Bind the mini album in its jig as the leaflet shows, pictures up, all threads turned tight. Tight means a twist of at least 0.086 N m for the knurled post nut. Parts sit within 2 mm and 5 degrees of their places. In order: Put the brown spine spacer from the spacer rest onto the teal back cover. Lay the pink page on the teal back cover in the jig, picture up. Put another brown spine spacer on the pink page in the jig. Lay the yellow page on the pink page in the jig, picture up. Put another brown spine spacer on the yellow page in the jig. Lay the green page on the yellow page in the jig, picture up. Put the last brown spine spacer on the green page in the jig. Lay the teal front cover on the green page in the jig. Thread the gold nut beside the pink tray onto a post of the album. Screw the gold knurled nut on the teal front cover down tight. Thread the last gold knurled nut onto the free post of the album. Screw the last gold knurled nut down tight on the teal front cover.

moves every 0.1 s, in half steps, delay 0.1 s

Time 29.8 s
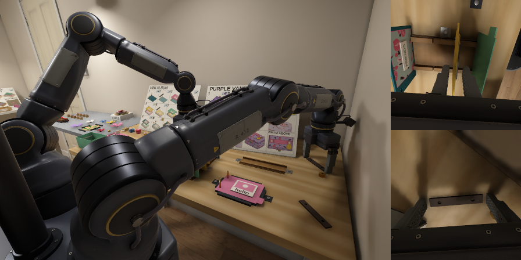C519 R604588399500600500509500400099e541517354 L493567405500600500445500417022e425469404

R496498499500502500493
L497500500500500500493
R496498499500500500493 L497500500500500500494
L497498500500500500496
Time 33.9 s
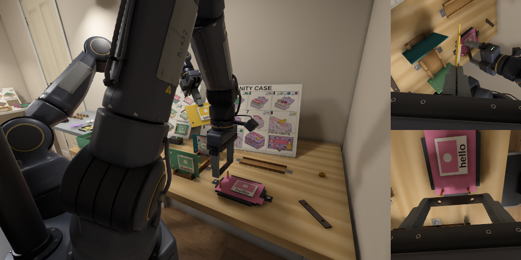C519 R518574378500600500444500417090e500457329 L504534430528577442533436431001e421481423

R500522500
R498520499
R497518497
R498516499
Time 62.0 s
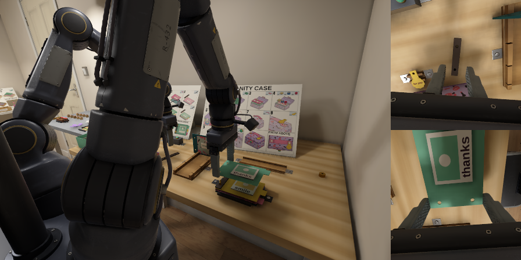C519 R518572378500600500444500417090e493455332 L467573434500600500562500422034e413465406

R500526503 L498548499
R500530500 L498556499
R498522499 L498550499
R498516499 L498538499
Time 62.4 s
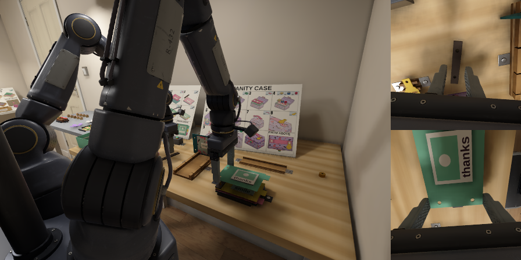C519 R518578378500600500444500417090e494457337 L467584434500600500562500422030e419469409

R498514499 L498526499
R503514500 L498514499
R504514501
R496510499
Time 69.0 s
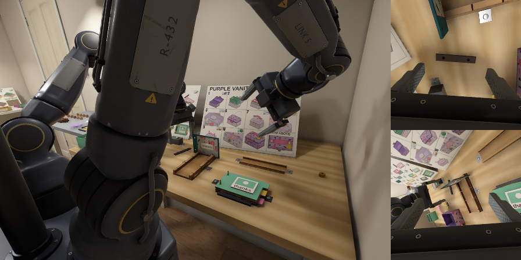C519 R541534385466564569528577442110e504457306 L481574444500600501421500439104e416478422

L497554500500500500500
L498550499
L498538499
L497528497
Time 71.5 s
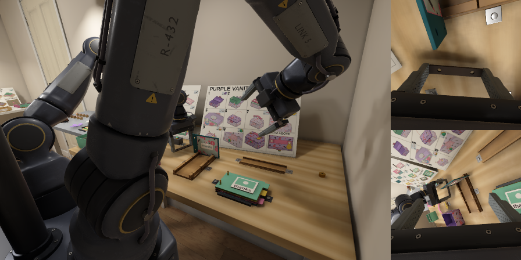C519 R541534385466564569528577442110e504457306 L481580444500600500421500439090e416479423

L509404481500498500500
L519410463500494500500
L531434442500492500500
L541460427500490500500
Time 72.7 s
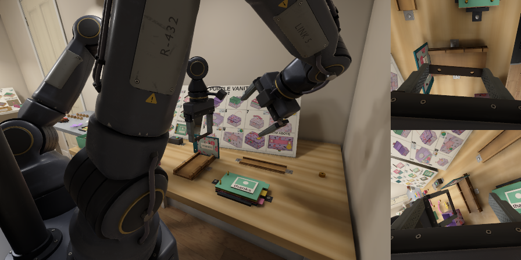C519 R541534385466564569528577442110e504457306 L505557401499600500435500424090e433472400

L548506414498488499500
L546518419498488499500
L537542432500490500500
L526564451501494498500
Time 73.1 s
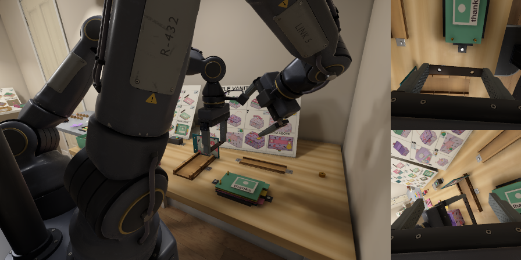C519 R541534385466564569528577442110e504457306 L516560383499600500442499418090e444477391

L512566474500496497500
L502552489
L497528497
L497508500500500500500
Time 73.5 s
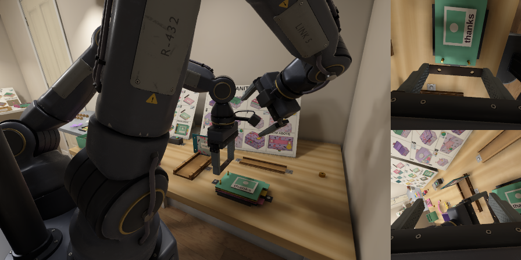C519 R541534385466564569528577442110e504457306 L519572378500600500444500417090e448481390

hold
hold
L497508500
L499518502
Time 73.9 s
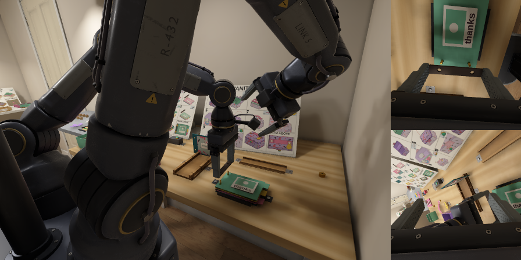C519 R541534385466564569528577442110e504457306 L519573378500600500444500417090e449482390

L499522502500502500500
L498520499
L498518499
L497514500
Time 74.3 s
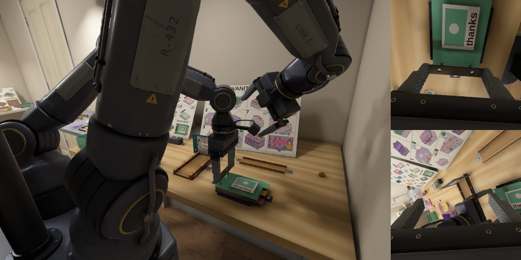C519 R541534385466564569528577442110e504457306 L519578378500600500444500417090e450484390

L502514501
L503514500
L496510499
L490506499
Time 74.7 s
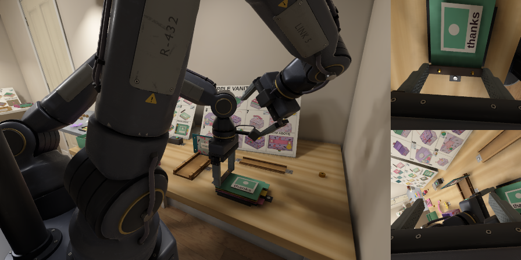C519 R541534385466564569528577442110e504457306 L519581378499600500444499417090e451485390

L496504499
L504506501
L504510501
L497514500
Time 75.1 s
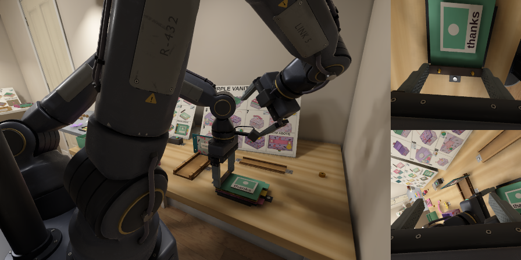C519 R540534385466564569528577442110e504457306 L519581378499600500444500417090e452485390

hold
hold
hold
L496506499
L496498499
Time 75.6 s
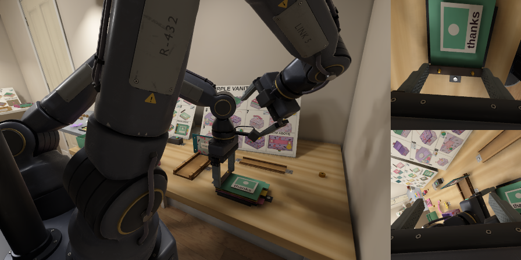C519 R541535385466564569528577442110e505457306 L519581378500600500444500417090e451485390

L497498495
L498500493
L497502500
L496502507
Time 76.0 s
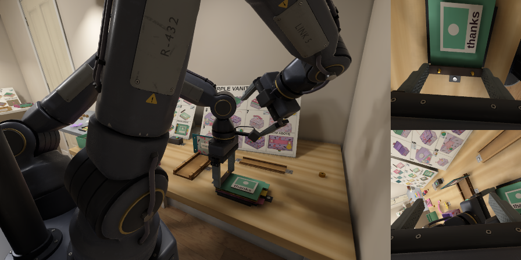C519 R541534385466564569528577442110e504457306 L519581378500600500444500417090e451485390

L496504502
L498504493
L497508495
L497512500
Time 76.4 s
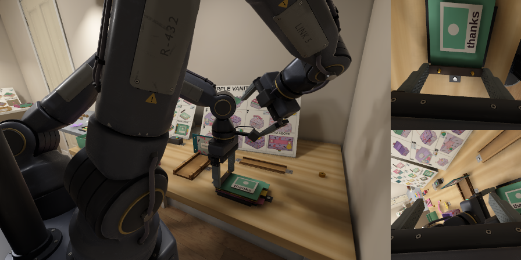C519 R541534385466564569528577442110e504457306 L519581378500600500444500417090e451485390

L497514500500500500500
hold
hold
L497506500
L497498500
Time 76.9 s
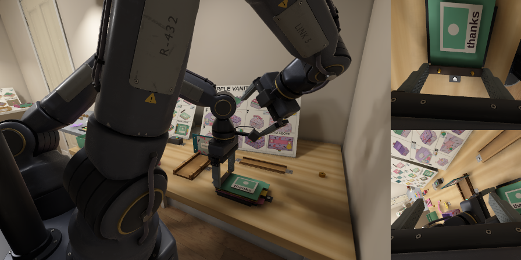C519 R541535385466564569528577442110e505457306 L519581378499600500444500417090e451485390

L502498501
L504500501
L496502499
L489502498
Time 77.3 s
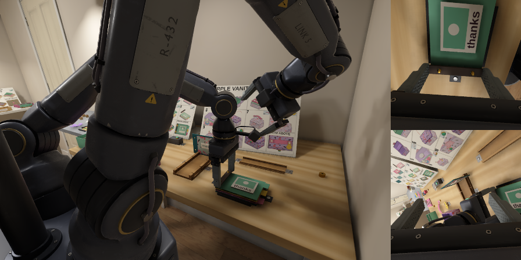C519 R541534385466564569528577442110e504457306 L519581378500600500444500417090e451485390

L496504499
L506506502
L504504501
L497506500
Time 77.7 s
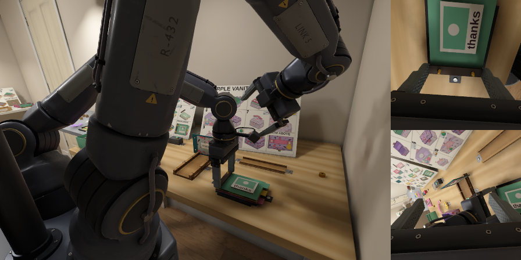C519 R541534385466564569528577442110e504457306 L519582378499600500444499417090e452486390

hold
hold
hold
L496500499500500500511
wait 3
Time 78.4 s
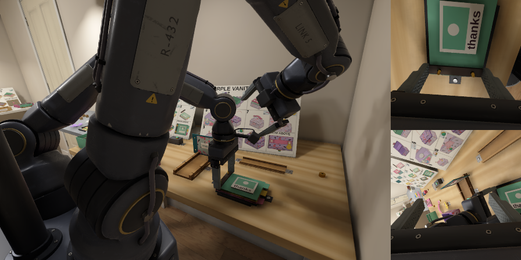C519 R541534385466564569528577442110e504457306 L519583378500600500444500417094e452485390

hold
hold
L500494500
L500486500
L497470503
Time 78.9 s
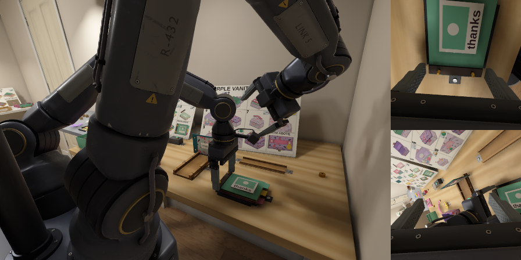C519 R541534385466564569528577442110e504457306 L519583378499600500444500417101e452485390

L494450510
L490440531500500500493
L483446559
L476454583
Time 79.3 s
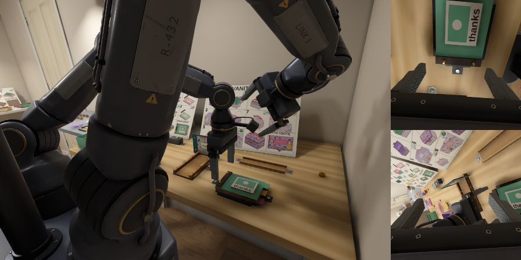C519 R541534385466564569528577442110e504457306 L518573383499600500444500417101e446480393

L476460593
L474464594
L473466596501498498493
L476466593
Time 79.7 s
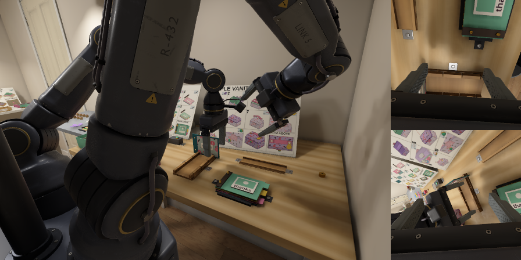C519 R541534385466564569528577442110e504457306 L513564403500600500444500417087e438478402

L476466593500500500493
L477470585
L478474571500500500493
L486482546
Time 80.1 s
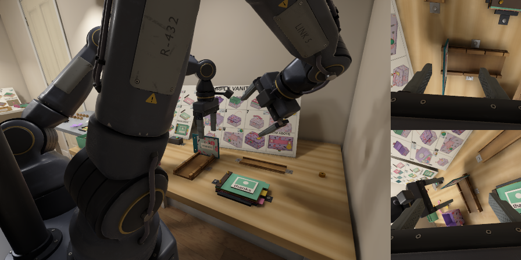C519 R541534385466564569528577442110e504457306 L508558422500600500444500417073e433478409

L493490520500500500493
hold
L498500499501498498493
hold
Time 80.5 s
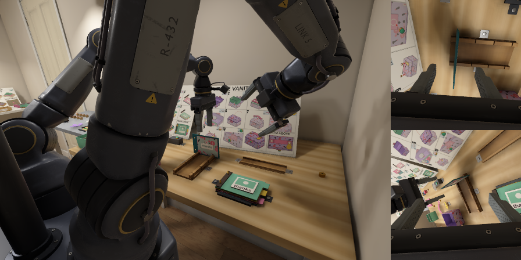C519 R541534385466564569528577442110e504457306 L507556426500600499444499417059e433478410

L497498500500500500493
hold
L497498497500500500493
hold
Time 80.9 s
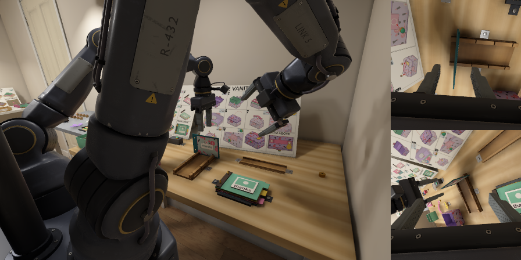C519 R541534385466564569528577442110e504457306 L507556427500600500445500417045e433478410

L497498500500500500493
L497500500
L497504500500500500493
L498522499
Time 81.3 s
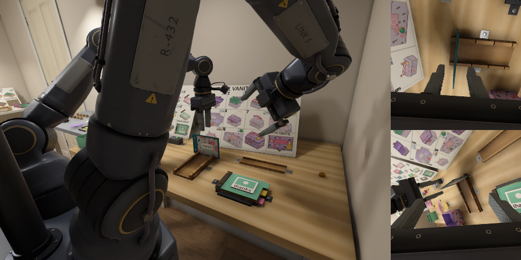C519 R541534385466564569528577442110e504457306 L507556426500600500445500417038e433478410

L498542499500500500493
L497550500
L497544500
L498524499
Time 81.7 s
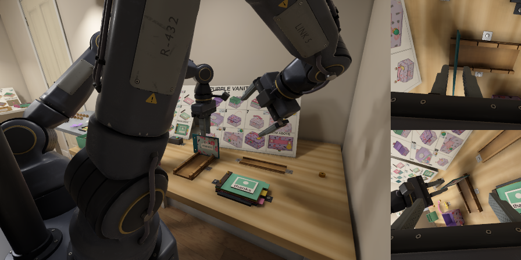C519 R541534385466564569528577442110e504457306 L507565427499600500445499417024e435481411

hold
hold
L496498499501500498493
hold
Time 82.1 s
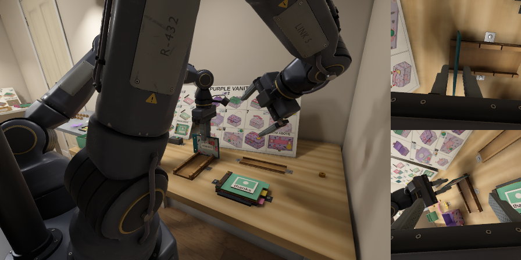C519 R541534385466564569528577442110e504457306 L507567426500600500445500417024e435482411

L498498499
L500498500500500500493
L498498499500500500493
L497498500500500500495
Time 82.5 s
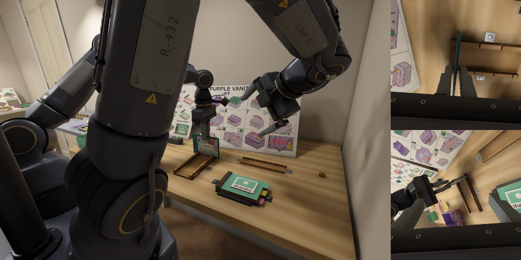C519 R541534385466564569528577442110e504457306 L507567426500600500445500417009e435481411

L497498500500500500497
L497498500500500500497
hold
hold
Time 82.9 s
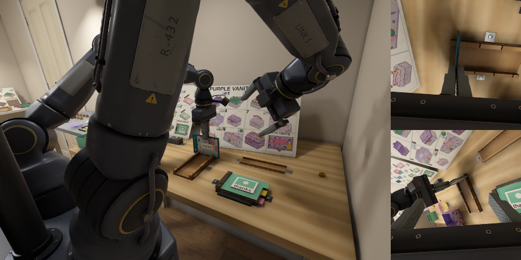C519 R541534385466564569528577442110e504457306 L507567427500600500445500417002e435481411

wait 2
L498466499
R493498502 L498432499
R470498516 L496406499497496500500
R442500534 L494398500492488501500
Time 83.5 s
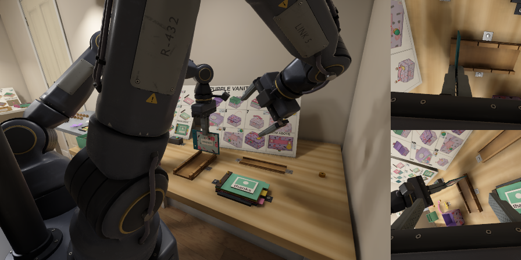C519 R540535385467564569528577442110e504456306 L507558426500600500445500417002e433478409

R420500550 L492416503477470502500
R409500556 L489440504465454501500
R404498560 L489460506459444502500
R405498558 L490472505461444503500
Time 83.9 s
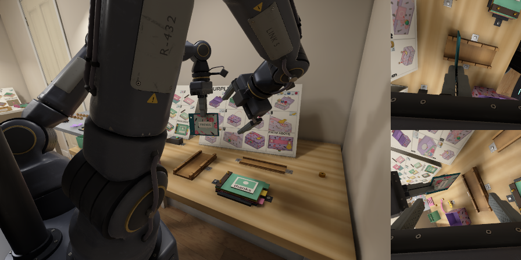C519 R523535397466564569528577442110e500455304 L506541427502598481468482407002e431479413

R405500558 L492478503461446503500
R409500556 L493480505459446502500
R420498550 L492482506459444502500
R436498537 L493482508461446503500
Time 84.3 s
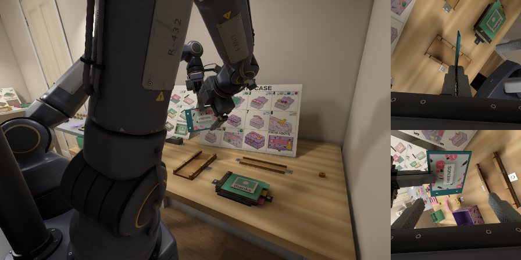C519 R503535409466564569529576442110e500455307 L505537428513588455508454411002e426482420

R462498520 L495486506466454503500
L496490505475464502500
L499494502487480500500
L498496499496494499500
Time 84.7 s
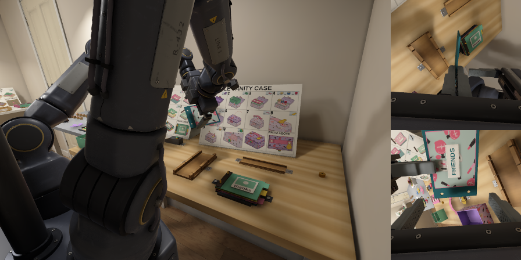C519 R497535413467564569528576442110e500455309 L504534430528577443534437431002e420482424

hold
L497500500
hold
hold
hold
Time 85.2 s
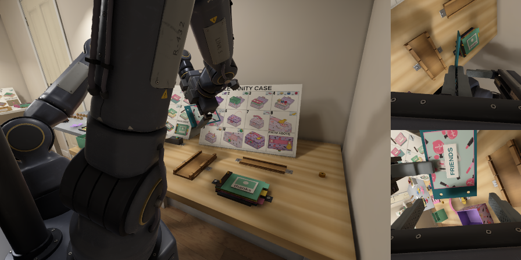C519 R497535413466564569528577442110e500455309 L504534430528577442534436431002e420482424

R500498500
hold
hold
hold
R488510514500500500493
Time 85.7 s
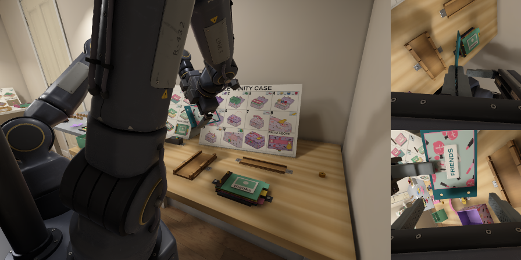C519 R497535413466564569528577442110e500455309 L504534430528577442534436431002e420482424

R479522527
R480526530
R487520521
R492510509
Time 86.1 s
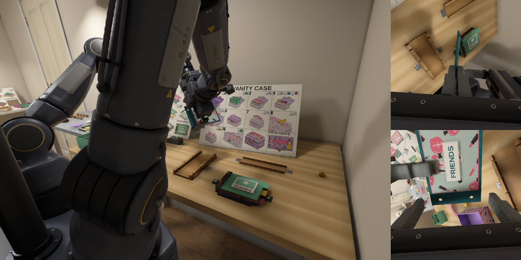C519 R494540419466564569528577442103e502456316 L504534430528577442534436431002e420482424

R496502502
hold
R498498499500498500493
hold
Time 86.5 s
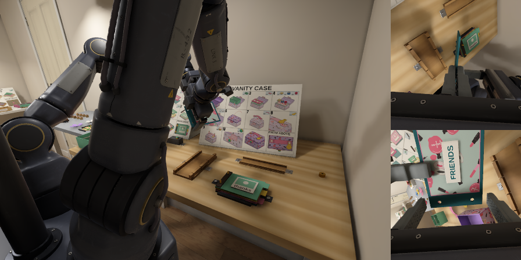C519 R494540419466564569529577442096e502456317 L504534430528577442534436431002e420482424

R498500499500500500493
hold
R497498497500500500493
hold
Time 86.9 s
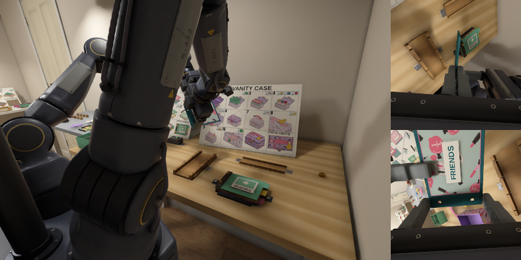C519 R494540419466564569529577442090e502456317 L504534430528577442534436431002e420482424

R498498499500500500493
hold
hold
L498498499500500500516
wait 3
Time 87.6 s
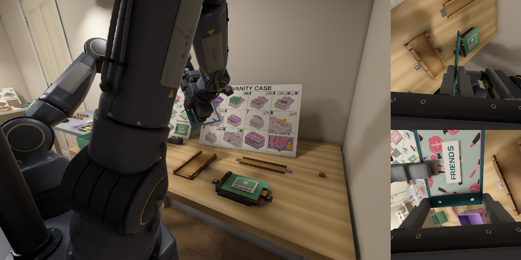C519 R494540419466564568528577442090e502456317 L504534430528577442534436431018e420482424

L497496500
L493486508
L488474516
L487468521
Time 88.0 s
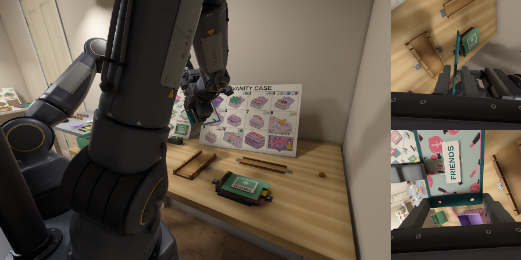C519 R494540419466564568528577442090e502456317 L503531432528577442534436431018e420482424

R501500496498502499500 L483474523500500500514
R511512481489514501500 L462498523506500502500
R521524463477526502500 L438520526509500505500
R530532450467534501500 L420532531511496509500
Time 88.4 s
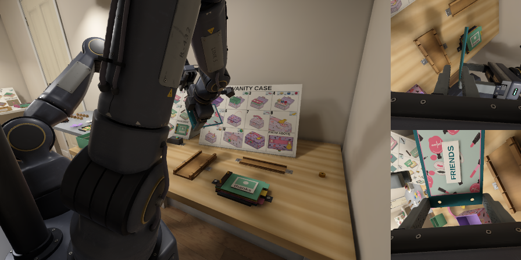C519 R496543415472570566522572434090e500455315 L496531437527579445535439429018e416480424

R538540440459542502500 L405540540512490513500
R539542436458546503500e464488506 L402540540511482518500
R538542435459546502500 L404540538510476522500
R539542433459544502500 L402542540510474522500
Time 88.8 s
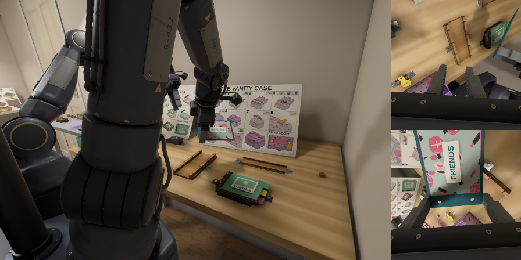C519 R505552402489587548495548412090e493453315 L475540446523586455551450430032e403474423

R540542432456546502500 L401542541510472522500
R539540430456546502500 L402540540510472522500
R537540432458546503500 L402540540511472520500
R535540432461544503500 L405540540511472518500
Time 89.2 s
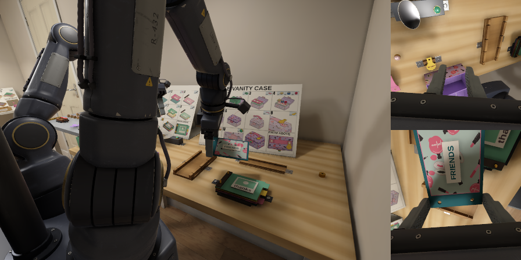C519 R513561388499598521464519409090e487452323 L454549455517592466571464440032e394469420

R532542435461542503500 L401542541511472518500
R521542457473528501500 L402540540511472518500
R510542477487514500500 L401540541514470517500
R502526491496504499500 L401540541513470516500
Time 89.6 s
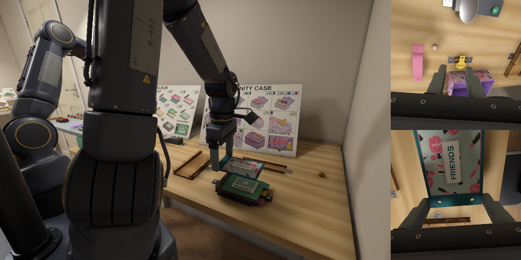C519 R518571378500600501445500417090e485455335 L433558465511597477587479455032e388467418

L405540540514470515500
L404540541515470513500
L402538540515470513500
L402540540514470512500
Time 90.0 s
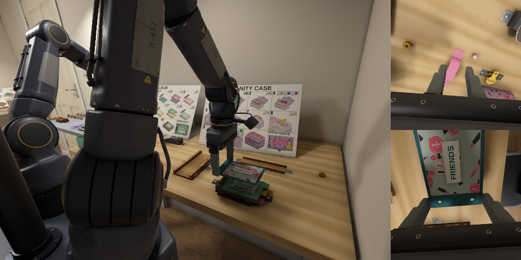C519 R518572378500600500444500417090e485455336 L412567474506599489596492474032e384468418

L405538540515470510500
L419532533513476509500
L437524525510482506500
L465512512507492504500
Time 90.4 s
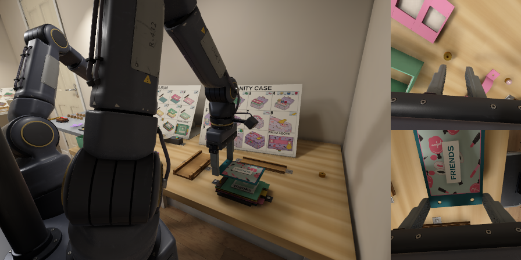C519 R518572378500600500445500417090e485455336 L395574481501600498600499492032e381469420

hold
L501498498
hold
hold
hold
